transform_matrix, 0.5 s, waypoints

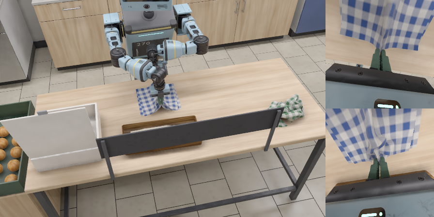R 641 -35 76, 1 1 -100, 2 100 1, 5. L 406 -31 72, 7 0 -100, -1 -100 0, 3. Base. Camera 1964 -249 1386, -69 12 -71, 20 98 -3
right matrix: -1.000 0.017 0.011 0.641 0.017 1.000 0.012 -0.035 -0.011 0.012 -1.000 0.076; gripper: 0.005
left matrix: 0.998 -0.008 0.069 0.406 -0.008 -1.000 0.003 -0.031 0.069 -0.004 -0.998 0.072; gripper: 0.003
base: 0.000 0.000 0.000

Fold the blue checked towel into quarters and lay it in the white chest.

right matrix: -1.000 0.021 0.006 0.638 0.021 1.000 0.011 -0.041 -0.006 0.011 -1.000 0.130; gripper: 0.007
left matrix: 0.997 -0.017 0.070 0.403 -0.017 -1.000 0.002 -0.026 0.070 -0.003 -0.998 0.127; gripper: 0.005
